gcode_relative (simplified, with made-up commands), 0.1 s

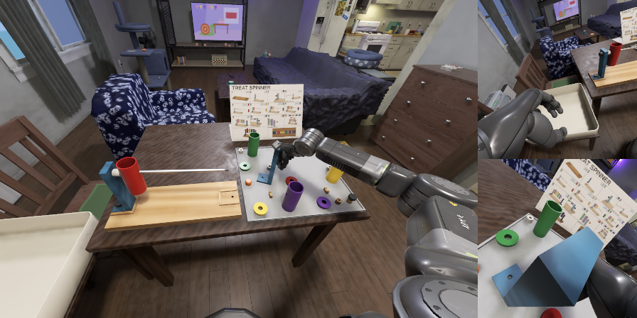R 555 -420 63, 0 6 -100, 96 -26 -2, 17, tips 15 30 124, 24 61 125, 7 63 125, -10 41 57, -21 40 52. L 312 524 275, 0 -35 -94, -100 -1 0, 26, tips 15 -26 124, 24 -67 126, 6 -67 126, -10 -41 66, -21 -39 60. Base. Head -21 37. Camera 120 -31 579, 69 -29 -67, -36 -93 4

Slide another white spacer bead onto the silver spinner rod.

T1 G91 G1 X-0.5 Y-0.1 Z23.2 A2.1 B0.3 C-0.7 S1.5
T2 G91 G1 X0.0 Y0.0 Z0.0 A0.0 B0.0 C0.0 S26.0
